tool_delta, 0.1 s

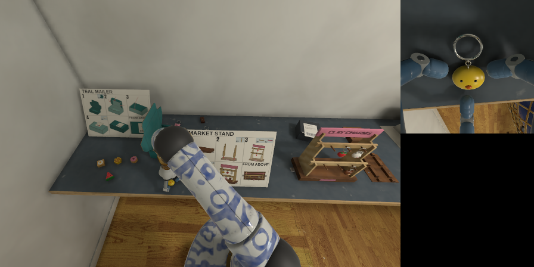R -155 839 406, -2 99 -11, 77 -6 -64, 48, tips 0 -32 133, 28 16 133, -28 16 133. Base. Head 2 48. Camera 1605, 0 74 67, 100 0 0

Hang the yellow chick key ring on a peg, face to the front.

R501502505500500500491t500504500i496497500m504498500 B500500500
